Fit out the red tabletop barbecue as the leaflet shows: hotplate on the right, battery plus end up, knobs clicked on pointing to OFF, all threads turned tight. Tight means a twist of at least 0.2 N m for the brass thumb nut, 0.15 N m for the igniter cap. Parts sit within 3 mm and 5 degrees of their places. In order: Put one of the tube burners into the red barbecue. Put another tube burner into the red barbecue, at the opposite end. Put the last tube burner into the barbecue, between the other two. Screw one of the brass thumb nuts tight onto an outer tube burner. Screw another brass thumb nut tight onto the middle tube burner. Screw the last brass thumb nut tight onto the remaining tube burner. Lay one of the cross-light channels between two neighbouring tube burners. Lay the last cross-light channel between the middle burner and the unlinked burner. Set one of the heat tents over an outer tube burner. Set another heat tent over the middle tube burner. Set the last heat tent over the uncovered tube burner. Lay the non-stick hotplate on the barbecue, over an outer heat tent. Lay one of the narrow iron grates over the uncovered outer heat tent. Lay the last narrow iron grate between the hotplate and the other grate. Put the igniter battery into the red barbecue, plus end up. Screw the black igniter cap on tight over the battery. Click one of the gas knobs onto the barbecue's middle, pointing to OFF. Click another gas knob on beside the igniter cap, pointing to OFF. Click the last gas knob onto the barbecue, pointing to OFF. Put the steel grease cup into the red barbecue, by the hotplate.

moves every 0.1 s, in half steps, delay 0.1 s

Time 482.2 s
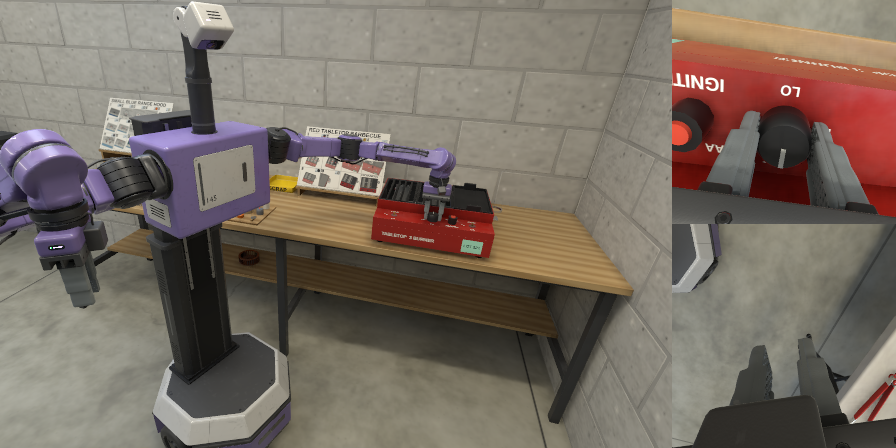C526 R406594365500600500533500406024e336579390 L596640555501600501405501530039e516583582

L500494500501500502510
L500494500501500502509
L500494500
Le502506496
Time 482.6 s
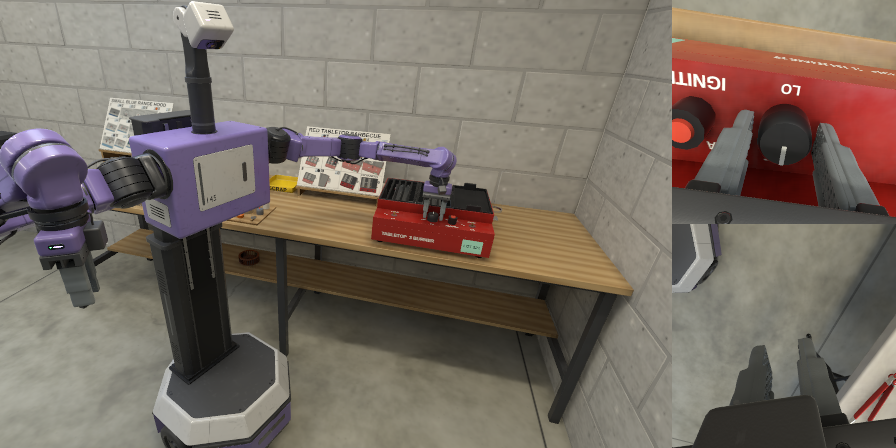C526 R405594365500600500533500406024e336579390 L596639555500600501405500530048e516583581

L500498500
L500486500
L497466499500502500500
L484432501500512500500
